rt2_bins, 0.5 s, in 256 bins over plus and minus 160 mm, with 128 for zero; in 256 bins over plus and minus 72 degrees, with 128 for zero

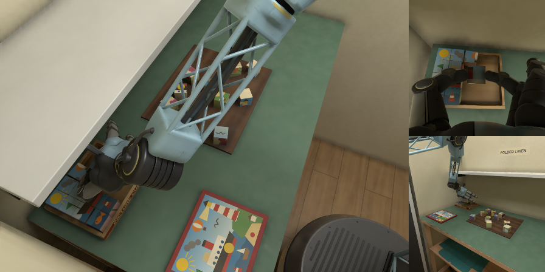R 872 344 100, 70 8 -71, 17 -98 6, 32, tips 0 -29 157, 30 111 168, 0 26 160, -30 111 168. Camera 482 459 738, 29 -45 -84, -83 -56 1

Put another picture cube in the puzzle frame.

0 139 138 128 128 128 128 227 128 128 128 128 128 128 128 128 128 128 128 128
